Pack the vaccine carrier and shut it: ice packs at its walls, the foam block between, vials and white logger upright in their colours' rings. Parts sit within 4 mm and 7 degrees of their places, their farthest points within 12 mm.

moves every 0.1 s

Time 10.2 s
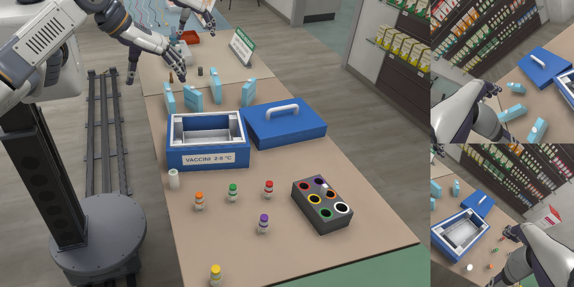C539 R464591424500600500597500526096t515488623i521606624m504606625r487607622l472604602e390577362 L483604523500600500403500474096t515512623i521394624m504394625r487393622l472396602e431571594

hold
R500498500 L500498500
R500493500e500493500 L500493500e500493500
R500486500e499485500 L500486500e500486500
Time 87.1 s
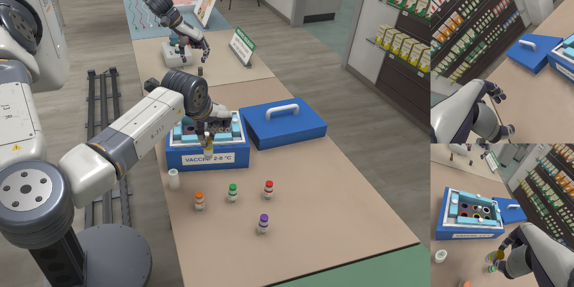C539 R494628416499600499555501583007t516532624i516562625m507545563r490543556l478542551e437584324 L480632536500600500400500493052t515487625i524420625m506420625r490460566l479461559e397553586

R497499560500518500500
R497499560500518500500
R497501560500517499500
R497506558500516499500
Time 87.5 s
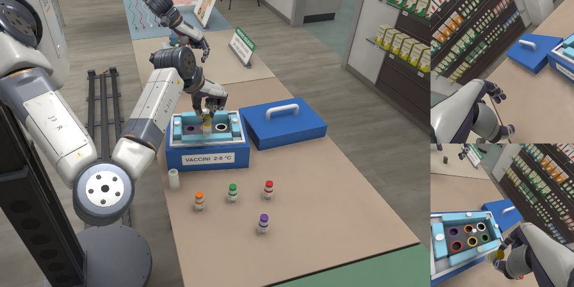C539 R493628441499600500574501567007t516532624i516562625m507545563r490543556l478542551e450605346 L480632536500600500400500493052t515487625i524420625m506420625r490460566l479461559e397553586

R497511552500514500500
R497514539500511500500
R498514524500507499500
R499509510
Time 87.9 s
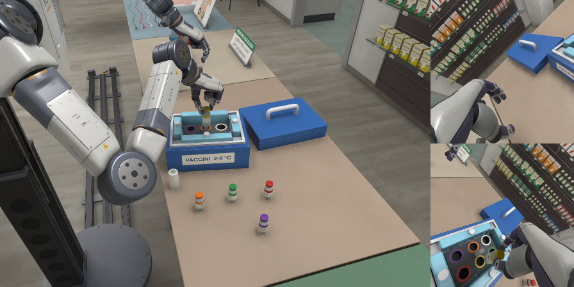C539 R492634455500600500583500556007t516532624i516562625m507545563r490543556l478542551e454615365 L480632536500600500400500493052t515487625i524420625m506420625r490460566l479461559e397553586

hold
R500500500
hold
R500501501
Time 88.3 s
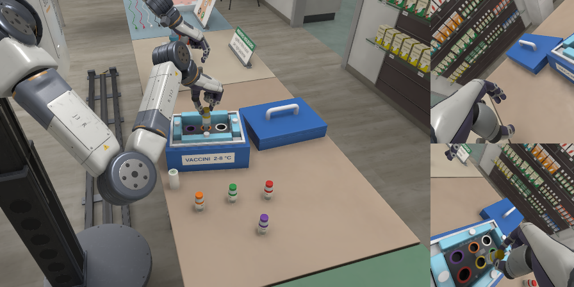C539 R492634456500600500583500556007t516532624i516562625m507545563r490543556l478542551e454615366 L480632536500600500400500493052t515487625i524420625m506420625r490460566l479461559e397553586

R500508500e500500498
R501517500499500501500e498502498
R501525500e494505498
R500528500
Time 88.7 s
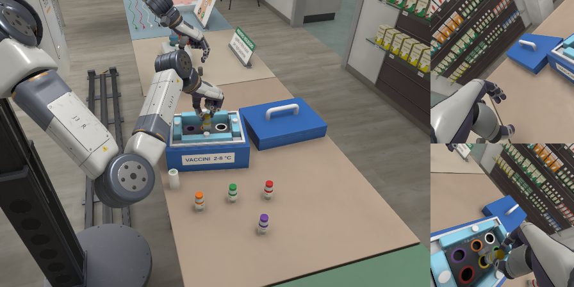C539 R492642456499600499583501556007t516532624i516562625m507545563r490543556l478542551e453616365 L480632536500600500400500493052t515487625i524420625m506420625r490460566l479461559e397553586

R499524500
R500518500
R500515500
R500516500
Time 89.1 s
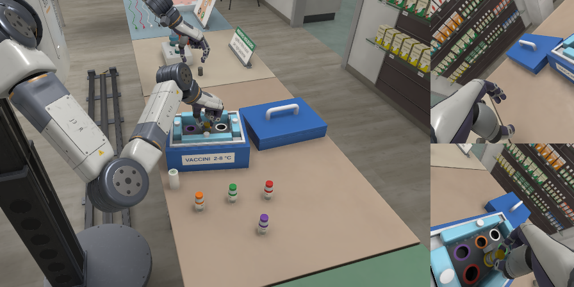C539 R492649456499600499583501556007t516531624i516562625m507545563r490543556l478542551e450618364 L480632536500600500400500493052t515487625i524420625m506420625r490460566l479461559e397553586

R500516499
R500515500
R501510499
hold
